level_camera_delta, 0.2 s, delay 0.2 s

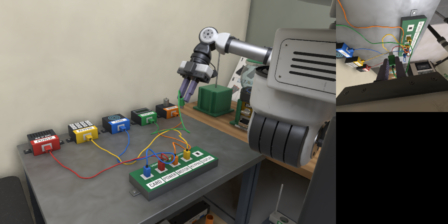R 61 241 767, -38 83 -41, 73 0 -68, 18. Base. Camera 1286, 1 36 93, 100 -3 0

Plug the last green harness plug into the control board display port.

R549533431486514515482 B500500500
